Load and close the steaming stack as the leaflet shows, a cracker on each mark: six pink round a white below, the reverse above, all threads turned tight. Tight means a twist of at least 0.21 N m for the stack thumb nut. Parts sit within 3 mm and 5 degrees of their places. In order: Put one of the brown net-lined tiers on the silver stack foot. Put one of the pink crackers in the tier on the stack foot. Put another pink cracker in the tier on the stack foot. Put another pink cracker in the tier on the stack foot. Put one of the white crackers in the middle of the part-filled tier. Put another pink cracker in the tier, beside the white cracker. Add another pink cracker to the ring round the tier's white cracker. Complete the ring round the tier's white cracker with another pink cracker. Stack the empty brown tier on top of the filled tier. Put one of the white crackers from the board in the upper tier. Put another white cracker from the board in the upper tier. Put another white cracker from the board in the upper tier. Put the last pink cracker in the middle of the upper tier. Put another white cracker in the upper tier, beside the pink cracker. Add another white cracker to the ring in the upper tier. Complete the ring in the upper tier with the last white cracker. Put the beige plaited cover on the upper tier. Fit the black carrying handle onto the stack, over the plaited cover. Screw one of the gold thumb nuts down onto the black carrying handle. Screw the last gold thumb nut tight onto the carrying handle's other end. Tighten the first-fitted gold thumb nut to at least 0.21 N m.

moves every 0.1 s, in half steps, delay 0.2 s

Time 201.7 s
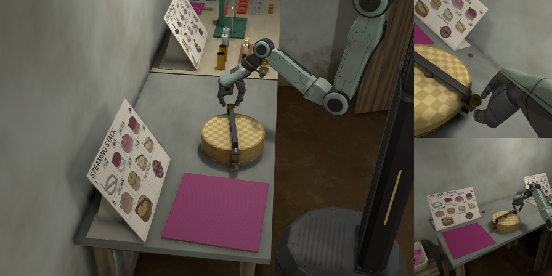C537 R521779679500600500400500497018t520530648i520581650m508553581r486550572e620754645

R503498464t505505500i500502500m500500503
R519500474t506507499
R536502493t505508499
R526500516t501504500m500500501r500500501
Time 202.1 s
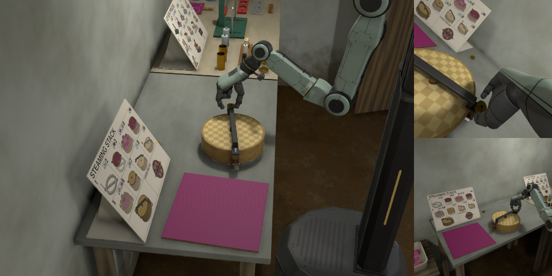C537 R521779673500600500400500497023t517525649i520582650m508552585r486549576e622754643

R506498531t499499500m500500502r500500502
R505500538i499497500
R508500535i499495499
R479502519t499499500i500493499
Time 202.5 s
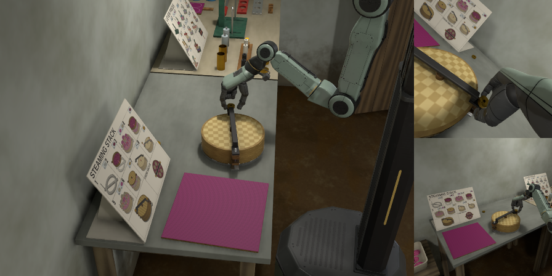C537 R525779674499600500400499497019t521532648i520587650m508552586r486549577e625754642

R449500502
R465498487i500499500m500500501r500500501
R497500475i500501500m500500502
R506500464t502503500
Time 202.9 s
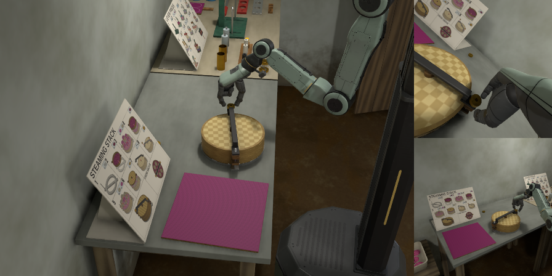C537 R521780679500600500400500497018t520530648i520581650m508552587r486549578e620754645

R503500461t505504500
R520500475t506507500
R536500493t505508499
R526500516
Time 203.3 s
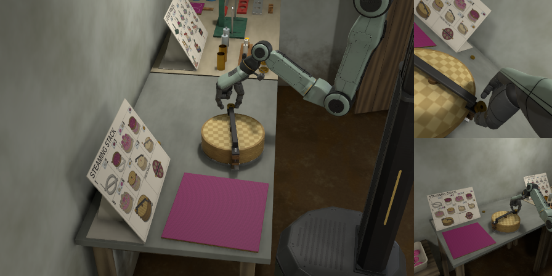C537 R521780672500600500400500497023t518526649i520582650m508552589r486549579e624754642

R506500531t499499500
R507502536
R509502533
R481502520i500494499
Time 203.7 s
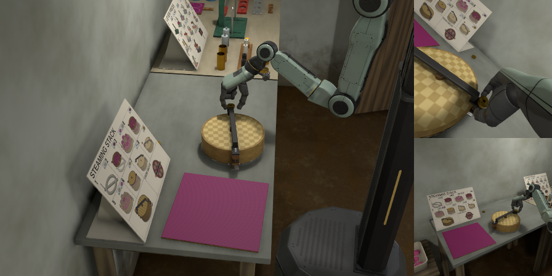C537 R525780675499600500400499497019t521531648i520586650m508552589r486549579e625754642

R449500502i500494500
R465498487i500498500r500500501
R497500475i500501500
R506500464
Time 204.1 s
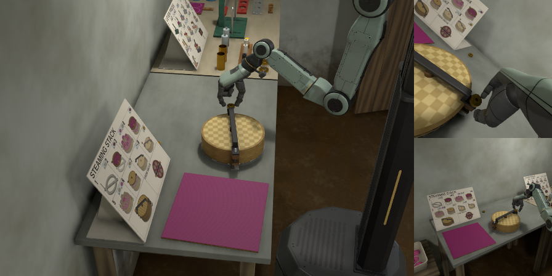C537 R521780679500600500400500497018t520530649i520582650m508552589r486549579e620754645

R503498461t504505500
R520500475t505507499
R535502495t505508499
R526500516t502503499
